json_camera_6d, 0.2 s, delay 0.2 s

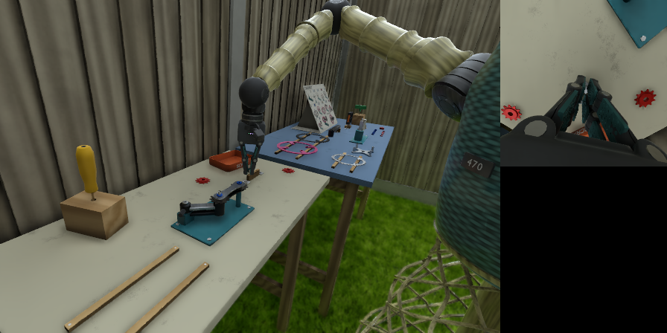R -3 2 817, -6 93 37, -100 -6 -1, 7. Camera 369, 6 -92 -38
{"arm": {"position": [-0.003, 0.002, 0.817], "rotation": [-0.019, 0.373, -0.928, -0.998, -0.064, -0.005], "gripper": 0.007}}

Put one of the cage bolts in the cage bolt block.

{"arm": {"position": [0.000, 0.000, 0.822], "rotation": [-0.017, 0.374, -0.927, -0.998, -0.062, -0.007], "gripper": 0.000}}
